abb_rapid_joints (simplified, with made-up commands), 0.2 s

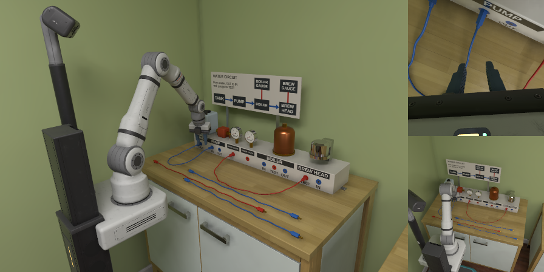R joints -16 29 107 5 32 -17, 595 162 107, 19 10 -98, 48 -88 0, 32. Torso joints 565. Base. Camera -395 -968 652, 63 71 -32, 73 -68 -5
MoveAbsJ [-15.9,28.7,107.0,4.9,32.0,-16.5], v10, fine, tool0;
g_MoveTo 32.5;
Set_torso [565.0];
Set_base [0.0,0.0,0.0];

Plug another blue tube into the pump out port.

MoveAbsJ [-14.2,26.4,111.9,10.9,30.2,-33.2], v150, fine, tool0;
